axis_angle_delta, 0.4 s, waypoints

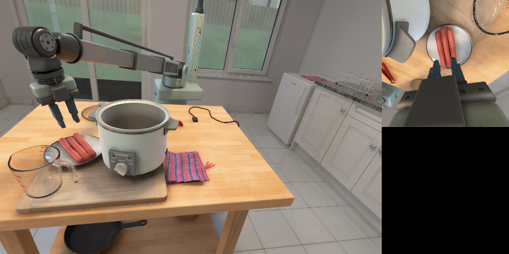R 941 -509 1037, -4 15 -99, 53 -84 -15, 29. Camera 1542 -333 1343, -83 29 -48, 27 96 11

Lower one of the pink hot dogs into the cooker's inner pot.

position: -0.1 -0.2 -8.4; rotation: 0.44 0.87 0.22 4.8
